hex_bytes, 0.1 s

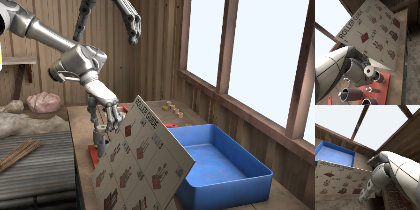R -110 99 717, 0 100 0, 100 0 -8, 104, tips 9 -10 133, 25 112 135, 7 113 135, -11 113 131. L -162 422 967, 0 100 1, -89 -1 46, 34, tips 14 -26 134, 26 -75 135, 7 -76 135, -11 -47 60. Base. Camera 569, 1 33 94, 100 -4 0

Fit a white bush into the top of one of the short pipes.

800800800800800800000800800800800800800800800800800800800800800800800800800D0D800800800800800800800800800800800800800800800
